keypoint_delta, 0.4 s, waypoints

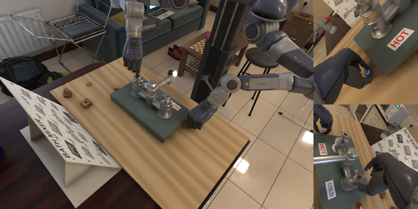R -43 530 684, 1 100 -2, 3 -2 -100, 24, tips 15 20 125, 15 74 126, 7 43 74, -10 40 66, -22 39 59. L 207 679 524, -2 100 -1, 85 2 53, 9, tips 15 -29 125, 15 -63 125, 6 -43 72, -10 -41 63, -21 -39 57. Base. Camera 713, 5 73 68, 100 -7 0

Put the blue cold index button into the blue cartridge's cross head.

R454490534501500495500501504t500500500i500500500m500500500r500500500l501501500 L500433500492500495507500504t501487496i502511496m500500496r500500496l500500497 B500500500
